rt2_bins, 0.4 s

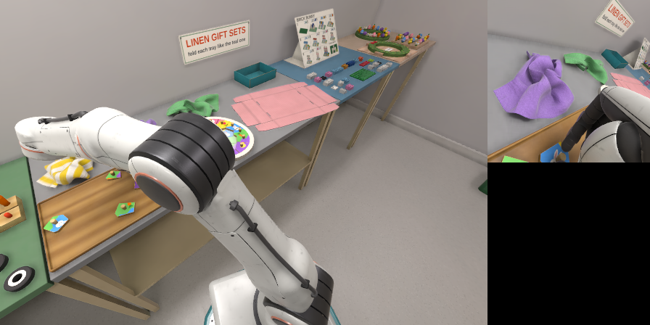R 607 360 42, 5 -4 -100, 78 -62 6, 5, tips 21 47 176, 23 85 178, 9 61 105, -14 58 94, -30 56 84. Base. Camera 17 133 583, 64 -21 -74, -31 -95 0

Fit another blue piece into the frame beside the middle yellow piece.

0 129 128 125 128 128 128 254 128 129 128 128 125 128 128 128 128 128 128 128 128 128 128 128 128 128
